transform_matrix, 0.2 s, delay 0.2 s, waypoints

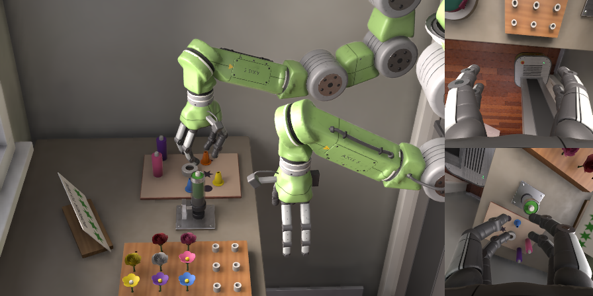R 510 -109 183, 0 0 -100, 90 44 0, 34, tips 18 -25 147, 18 25 147, -18 24 146, -18 -25 146. L 346 177 207, 0 0 -100, 0 -100 0, 126, tips 18 74 147, 18 -74 147, -18 -74 147, -18 74 147. Base. Camera 573 1171 1168, -7 -79 -60, -100 8 0
right matrix: -0.445 0.896 -0.001 0.510 0.896 0.445 0.002 -0.109 0.002 0.000 -1.000 0.183; gripper: 0.034; thumb: 0.018 -0.025 0.147; index: 0.018 0.025 0.147; middle: -0.018 0.024 0.146; ring: -0.018 -0.025 0.146
left matrix: 1.000 0.000 -0.001 0.346 0.000 -1.000 -0.001 0.177 -0.001 0.001 -1.000 0.207; gripper: 0.126; thumb: 0.018 0.074 0.147; index: 0.018 -0.074 0.147; middle: -0.018 -0.074 0.147; ring: -0.018 0.074 0.147
base: 0.000 0.000 0.000

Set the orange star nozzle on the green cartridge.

right matrix: -0.408 0.913 -0.002 0.502 0.913 0.408 -0.002 -0.198 0.000 -0.003 -1.000 0.143; index: 0.018 0.025 0.146
left matrix: 1.000 0.000 -0.001 0.345 0.000 -1.000 0.000 0.176 -0.001 0.000 -1.000 0.206
base: -0.001 0.000 0.000
